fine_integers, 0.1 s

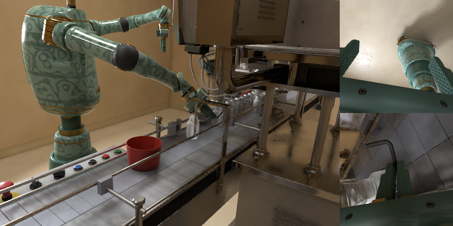R 670 -255 55, 74 -13 -66, -66 -35 -67, 4. L 491 355 287, 0 0 -100, 0 -100 0, 110. Camera 375 -1358 416, 9 95 -30, 100 -9 3
66976,-25548,5546,-20692,15276,-10414,449,49150,35464,28668,-31411,-3,14,11000

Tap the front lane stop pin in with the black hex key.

66855,-25071,5481,-20710,15226,-10294,0,49149,35521,28648,-31418,-5,5,11000
